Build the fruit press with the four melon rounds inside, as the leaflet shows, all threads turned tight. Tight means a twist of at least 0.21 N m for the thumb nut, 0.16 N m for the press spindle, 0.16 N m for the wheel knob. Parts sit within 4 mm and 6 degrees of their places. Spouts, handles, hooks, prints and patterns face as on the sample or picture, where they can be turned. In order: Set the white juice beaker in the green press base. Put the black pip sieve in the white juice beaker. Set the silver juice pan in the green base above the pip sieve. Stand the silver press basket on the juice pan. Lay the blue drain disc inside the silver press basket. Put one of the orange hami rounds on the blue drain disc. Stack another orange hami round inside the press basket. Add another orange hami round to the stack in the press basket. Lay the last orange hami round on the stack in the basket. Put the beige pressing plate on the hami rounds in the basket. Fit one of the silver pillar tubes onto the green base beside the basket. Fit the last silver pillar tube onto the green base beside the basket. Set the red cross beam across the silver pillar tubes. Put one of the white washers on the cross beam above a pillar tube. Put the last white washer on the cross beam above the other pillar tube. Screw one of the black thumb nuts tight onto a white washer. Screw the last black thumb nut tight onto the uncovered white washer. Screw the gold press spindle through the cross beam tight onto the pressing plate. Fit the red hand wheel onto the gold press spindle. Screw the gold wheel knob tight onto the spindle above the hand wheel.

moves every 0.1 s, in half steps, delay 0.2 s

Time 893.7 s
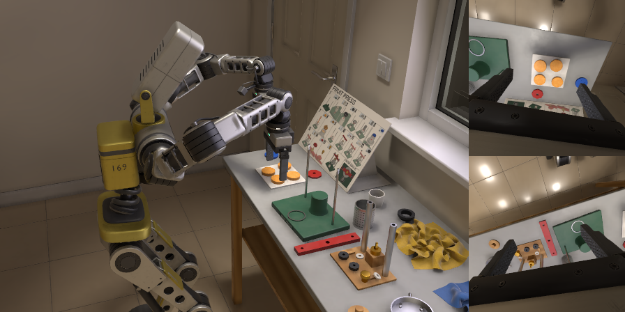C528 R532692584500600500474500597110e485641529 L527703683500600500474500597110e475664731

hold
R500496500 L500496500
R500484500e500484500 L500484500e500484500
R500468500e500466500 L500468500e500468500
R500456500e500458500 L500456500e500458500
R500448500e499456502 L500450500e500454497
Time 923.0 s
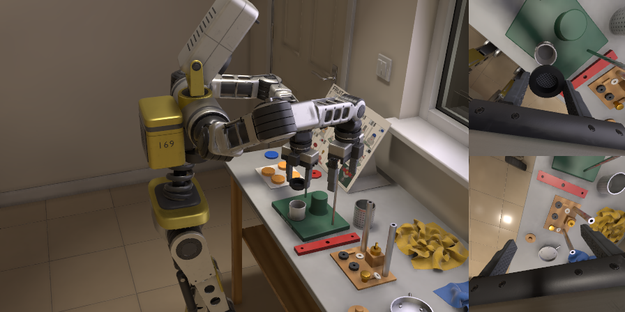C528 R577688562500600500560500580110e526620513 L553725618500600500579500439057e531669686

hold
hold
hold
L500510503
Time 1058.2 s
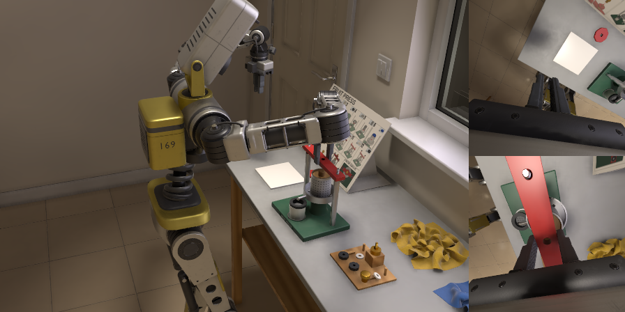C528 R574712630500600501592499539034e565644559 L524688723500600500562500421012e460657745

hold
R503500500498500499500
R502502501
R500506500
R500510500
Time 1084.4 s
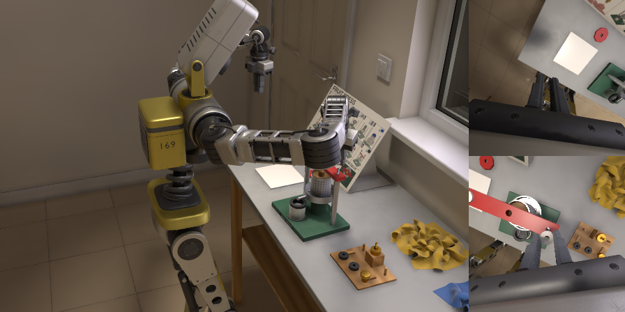C528 R582700608514596523585501447022e554644526 L524688723500600500562500421012e460657745

hold
R503508502502500501500
R507518507502500504500
R507524507
R505520506500500503500
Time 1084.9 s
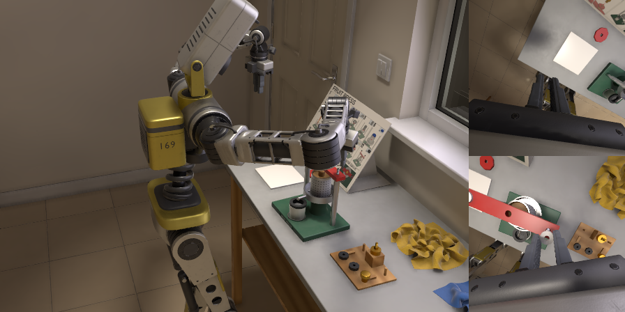C528 R583702609513596524585502447022e555645527 L524688723500600500562500421012e460657745

R502512501
R500504500
hold
hold
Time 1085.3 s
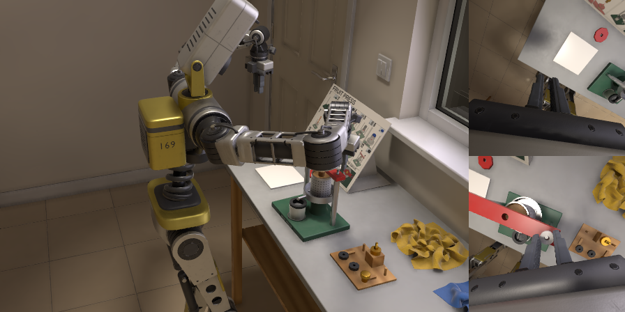C528 R583705610511596524585503447022e555646528 L524688723500600500562500421012e460657745

R500502500
R500506500
R500510500
R499512502
R500514500
R500512500
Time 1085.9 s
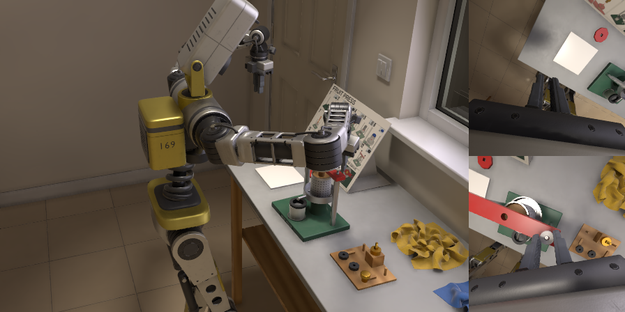C528 R583707610511596524585503447022e556647528 L524688723500600500562500421012e460657745

R500510500
R500510500
R500510500
hold
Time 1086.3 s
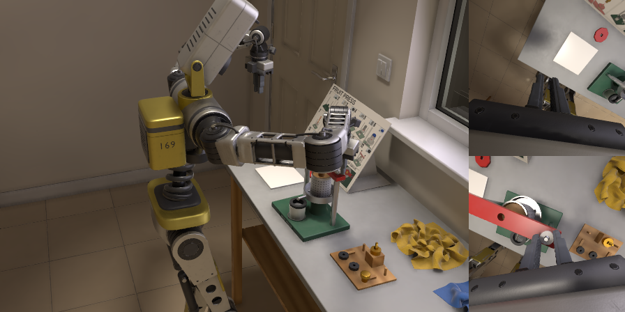C528 R583709610511596524585503447022e556648528 L524688723500600500562500421012e460657745

hold
hold
R500500500500500500512
hold
hold
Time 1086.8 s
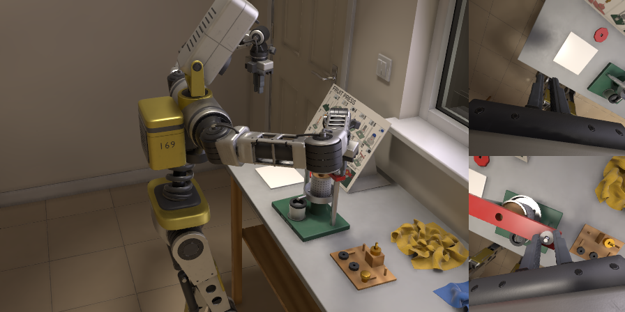C528 R583710610511596524585503447027e556648528 L524688723500600500562500421012e460657745

hold
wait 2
R500480500
R500462500
R501458496498498499500e494478498
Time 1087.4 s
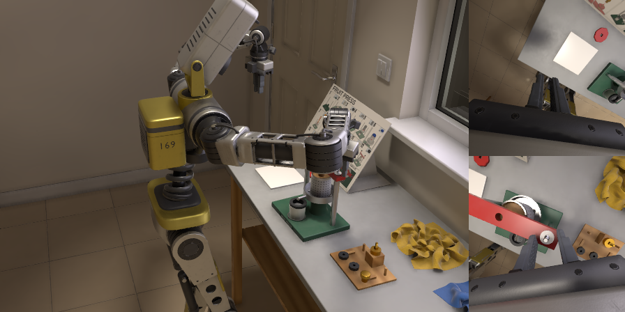C528 R583709610511596524585503447034e556648528 L524688723500600500562500421012e460657745

R501466488498494499510
R506488467494484498500
R511510444491476499500
R511528424488472499500
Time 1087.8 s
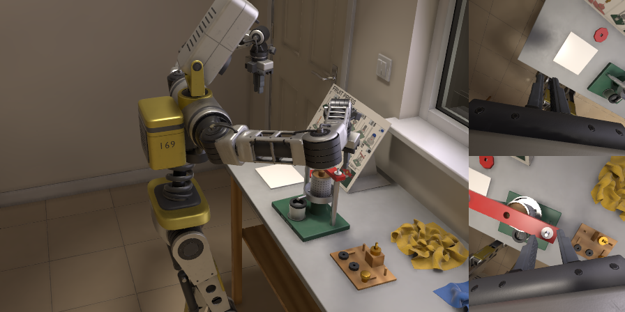C528 R584702608511597523587502451044e554645526 L524688723500600500562500421012e460657745

R512540412488470499500
R514548409488468499500
R517550408490468497500
R514556412488468499500
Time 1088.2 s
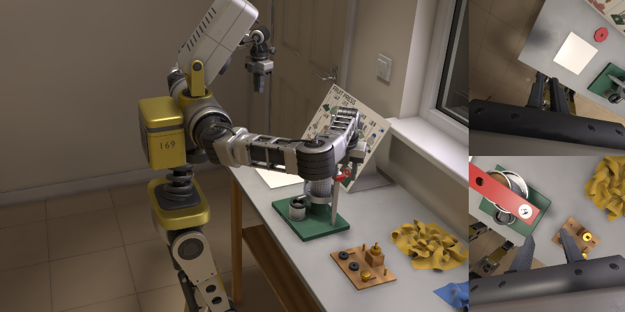C528 R587710588507598517596497474044e548651516 L524688723500600500562500421012e460657745

R514562416488468499500e474516474
R512570425490468500500
R511574434490466500500
R508584444489464502500
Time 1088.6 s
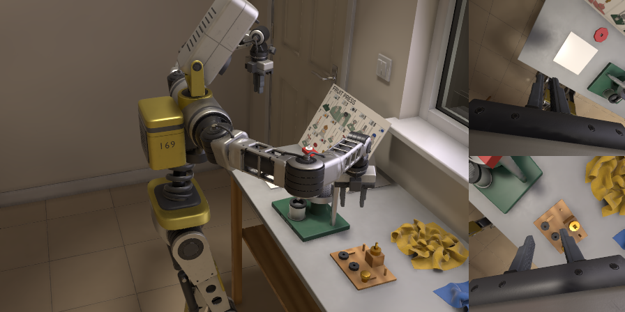C528 R590722571505599511600495495044e542656510 L524688723500600500562500421012e460658745

R507590453489464502500
R503592468489468502500
R502586480492472501500
R503566490494478501500
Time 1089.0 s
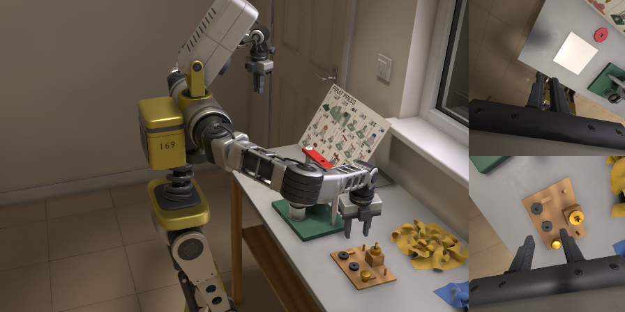C528 R591741560501600504598498522044e543661511 L524688723500600500562500421012e460657745

R501542496497486500500
R500520500
R499506502500498500500
hold
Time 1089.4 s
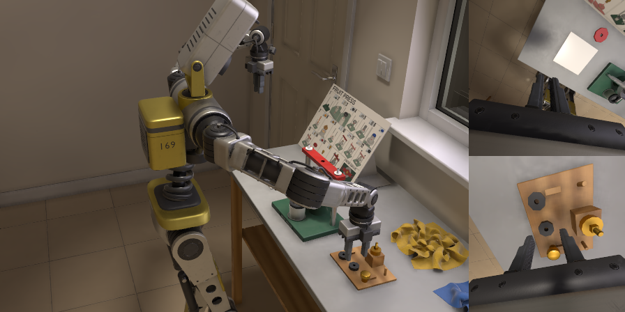C528 R592753558500600501593500536044e546664513 L524688723500600500562500421012e460657745

hold
R500518500500504500500e509500509
R499536502500508500500
R499542502
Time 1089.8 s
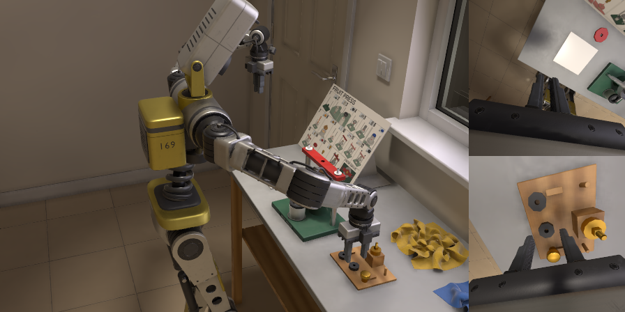C528 R591754558500600501593500536044e547664514 L524688723500600500562500421012e460657745

R500538500500502500500
R500522500
hold
hold
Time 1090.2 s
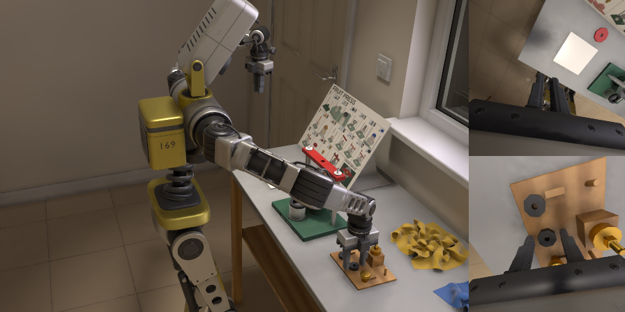C528 R591763558500600500595500533044e549666517 L524688723500600500562500421012e460657745

R500498500500500500460
R501500498500500500460
R500500500500500500460
R500500500500502500490
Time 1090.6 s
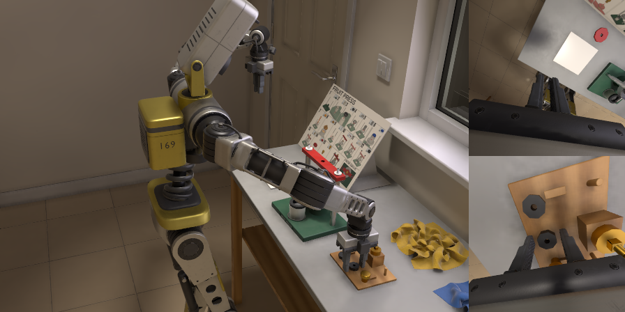C528 R591763558500600500595500533029e549666517 L524688723500600500562500421012e460657745

R500500500500500500490
R500500500500500500490
hold
hold
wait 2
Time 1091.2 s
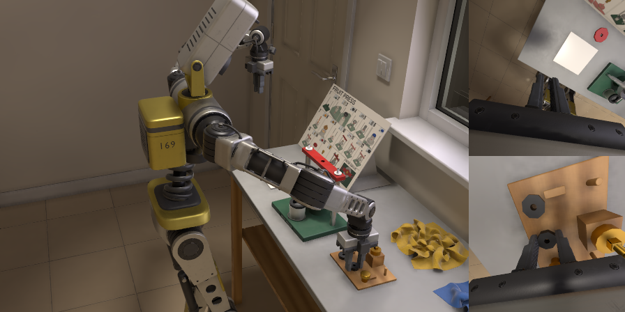C528 R591763558500600500595500532029e549666517 L524688723500600500562500421012e460657745

R500478500500496500500
R500454500500490500500
R499428504500476500500
R499408512500460500500
R498398523500450500500
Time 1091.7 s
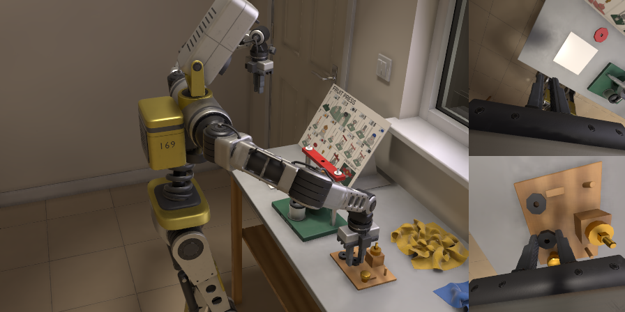C528 R591753558500600501591500541029e546663514 L524688723500600500562500421012e460657745

R497398532499446502500e495468496
R496402544499444502500e505468506
R495406555500444500500e514466518
R492414566500446500500
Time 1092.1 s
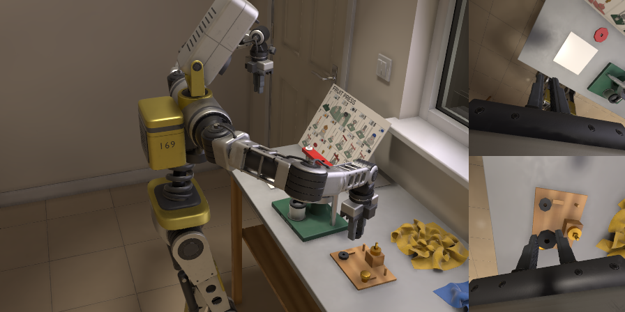C528 R591731565500600500568500574029e545657512 L524688723500600500562500421012e460657745

R492420573500448500500
R492428580500448500500
R492432586500450500500
R492438590499450502500
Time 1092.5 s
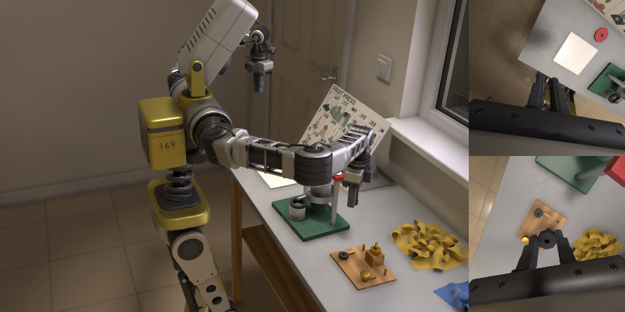C528 R588711583500600500528500596029e551649520 L524688723500600500562500421012e460657745

R491442592500448500500
R490450589500444500500e530470568
R490464582500444500500e525474568
R493488561500454500500e518488550
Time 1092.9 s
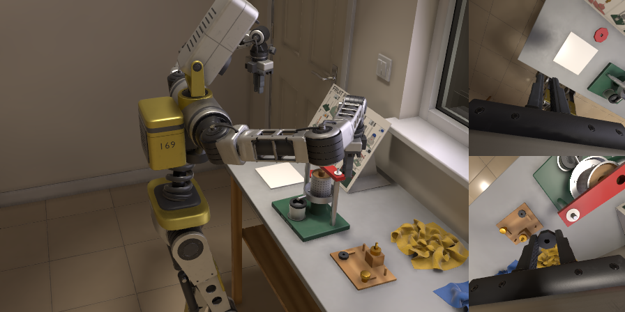C528 R586700601500600500492500600029e558643535 L524688723500600500562500421012e460657745

R497508535502468501500
R501510513502482501500
R500504503
R500500500501500498500
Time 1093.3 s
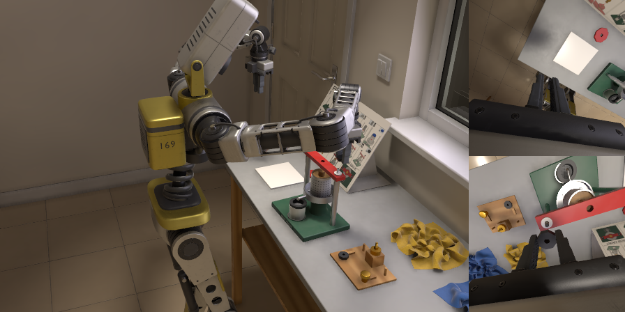C528 R585699610499600500466500594029e561642542 L524688723500600500562500421012e460657745

hold
R500500500
R500502500
R494512498
R488522496
